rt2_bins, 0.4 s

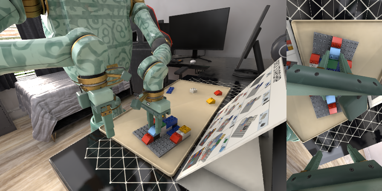R 399 -198 136, -1 0 -100, 99 -10 -1, 80. L 440 -32 54, -1 -1 -100, -99 11 1, 30. Base. Camera 730 -322 372, -69 59 -42, 67 74 -7

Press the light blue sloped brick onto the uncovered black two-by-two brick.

0 128 128 128 128 128 128 69 129 128 139 128 129 129 150 128 128 128
